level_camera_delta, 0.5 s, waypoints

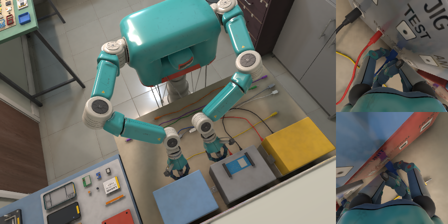R -67 984 175, 13 82 -55, -39 56 73, 0, tips 0 24 80, 13 0 123, 0 -5 97, -12 0 122. L 108 978 250, 35 82 -46, 34 -57 -75, 0, tips 0 -24 79, 15 0 123, 0 5 97, -10 0 120. Base. Camera 1021, -11 89 45, 99 13 0

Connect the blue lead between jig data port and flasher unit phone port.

R502500496503504492500t500500505i485500492m500493488r515500492 L504501497497504508500t500500505i485500493m500507489r512500493 B500500500
